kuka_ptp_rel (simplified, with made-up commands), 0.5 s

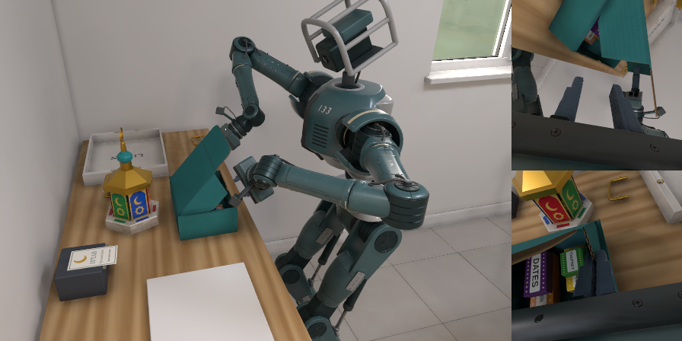R joints 123 33 -129 136 -141 71 119, 459 -122 157, 80 4 -60, 2 -100 -3, 2. L joints 96 79 -95 123 -51 49 60, 389 171 188, 16 -79 -60, 43 -49 76, 36. Torso joints 390. Base. Camera 571 1170 754, -19 -87 -45, -98 21 0

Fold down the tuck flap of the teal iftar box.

R: GRIP(3.6)
L: PTP_REL {A1 -7.62, A2 -2.31, A3 3.14, A4 -6.60, A5 24.54, A6 -1.49, A7 -10.76}
